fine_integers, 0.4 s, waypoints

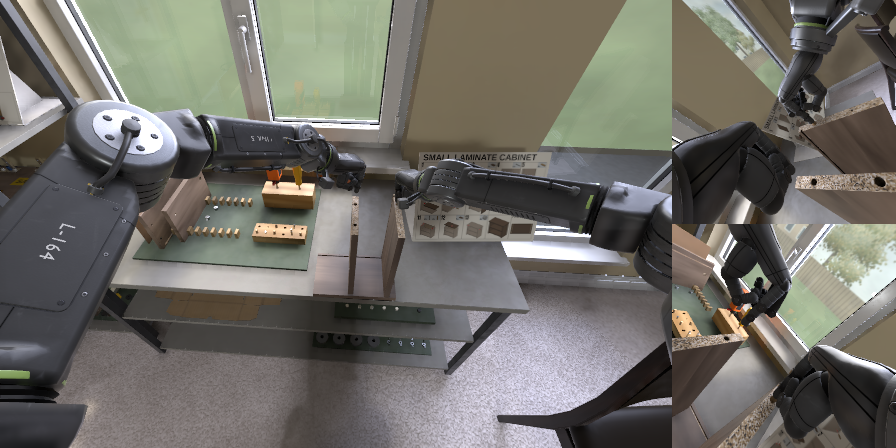R 656 -111 1040, 21 8 -97, 91 34 22, 0, tips 18 37 68, 15 40 104, 5 36 63, -8 34 56, -19 33 50. L 662 -5 1063, 12 -17 -98, -56 80 -21, 0, tips 18 -37 68, 15 -40 104, 5 -36 63, -8 -34 55, -19 -32 50. Base. Head 4 47. Camera 127 6 1508, 68 5 -73, 7 -100 0
65621,-11135,104000,17170,24606,2786,0,1773,3672,6760,1451,3963,10443,494,3634,6260,-817,3374,5565,-1905,3289,4983,66201,-477,106277,-9154,29240,-3046,0,1777,-3691,6751,1501,-3960,10447,542,-3627,6269,-822,-3410,5521,-1875,-3246,5032,0,0,0,697,8197

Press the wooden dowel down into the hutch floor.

65792,-11303,105778,17241,24667,2489,0,1769,3678,6756,1461,4113,10524,522,3648,6235,-813,3355,5507,-1904,3290,4975,66711,-526,105994,-9174,29103,-2983,0,1758,-3744,6712,1494,-3997,10487,541,-3620,6270,-821,-3411,5513,-1851,-3242,5117,-25,-65,-1,691,8194
